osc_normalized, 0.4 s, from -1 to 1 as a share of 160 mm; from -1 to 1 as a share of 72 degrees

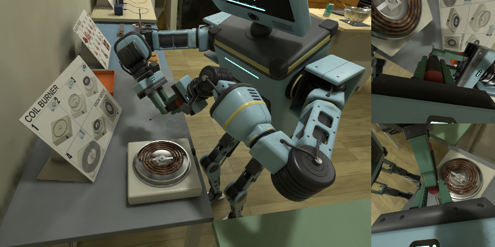R 437 -46 209, -29 64 -71, 91 42 0, 26. L 429 -26 227, 27 -61 -74, 31 -68 67, 29. Base. Camera 762 506 681, -46 -61 -64, -84 54 8

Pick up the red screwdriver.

[0.000, 0.000, 0.000, 0.000, 0.000, 0.000, 0.09, 0.000, 0.000, 0.000, 0.000, 0.000, 0.000, 0.99, 0.000, 0.000, 0.000]
